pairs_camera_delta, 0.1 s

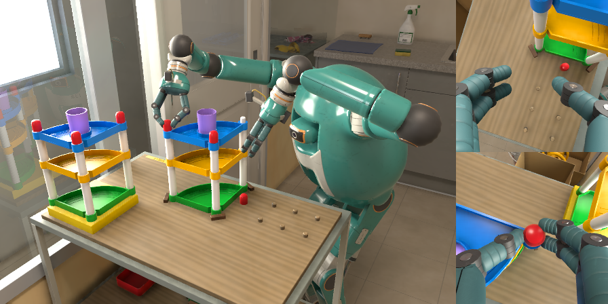R -173 -87 1248, -15 98 -16, -98 -13 12, 14, tips 0 -15 143, 12 15 146, -12 17 146. L 65 -17 1143, -44 77 46, 30 -36 88, 46, tips 0 32 146, 12 -31 146, -12 -31 147. Base. Camera 759, -2 -89 -45

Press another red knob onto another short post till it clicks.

R: position x=-1 y=+2 z=+1 rotation rx=+0.8 ry=+0.2 rz=-0.4 grip=-14 thumb thumb_x=+0 thumb_y=+7 thumb_z=-4 index index_x=+0 index_y=-7 index_z=-2 middle middle_x=+0 middle_y=-7 middle_z=-2 | L: position x=+0 y=+0 z=+0 grip=+1 thumb thumb_x=+0 thumb_y=+0 thumb_z=+0 index index_x=+0 index_y=+0 index_z=+0 middle middle_x=+0 middle_y=-1 middle_z=-1 | base forward=+0 left=+0 turn_left=+0.0
